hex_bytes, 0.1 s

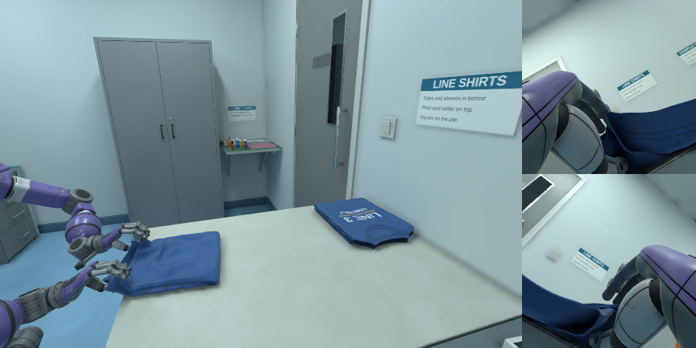R -407 492 589, 90 37 22, 36 -93 9, 40, tips 15 19 124, 21 74 125, 4 74 125, -13 74 122. L -437 490 776, 93 37 7, -37 93 -2, 39, tips 15 -20 124, 21 -74 125, 4 -74 125, -12 -74 121. Base. Camera 1334, -1 30 95, 100 2 0

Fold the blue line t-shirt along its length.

7FE7F8805800800800A5B7FF8218008007E18008007E08008007DA800802806803800800800A458007E680080082180080082080080081A800800800800
